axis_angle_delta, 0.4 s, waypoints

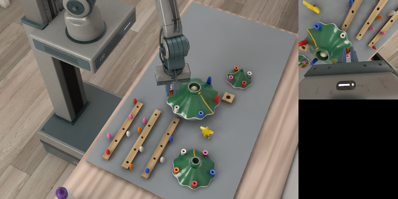R 499 -134 117, 0 -1 -100, -81 -58 0, 12. Base. Camera 786 -860 1155, -27 52 -81, 89 46 0

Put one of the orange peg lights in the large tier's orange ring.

position: 0.3 9.7 1.8; rotation: 0.07 0.02 1.00 4.2; gripper: 0.9
